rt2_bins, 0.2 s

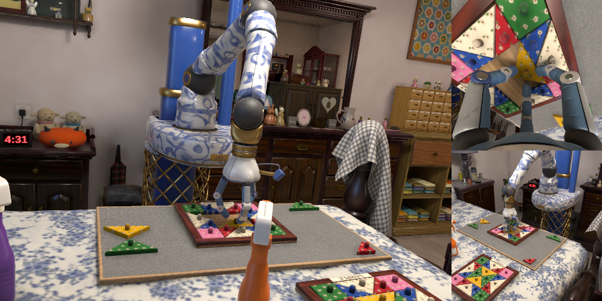R 523 -14 51, 1 -1 -100, 45 -89 1, 36, tips 0 -26 146, 22 13 146, -22 13 146. Base. Camera 1343 -388 388, -91 36 -20, 35 93 10

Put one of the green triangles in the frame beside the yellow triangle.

0 126 133 141 128 128 128 192 128 128 128 128 128 128 128 128 128 128 128 128
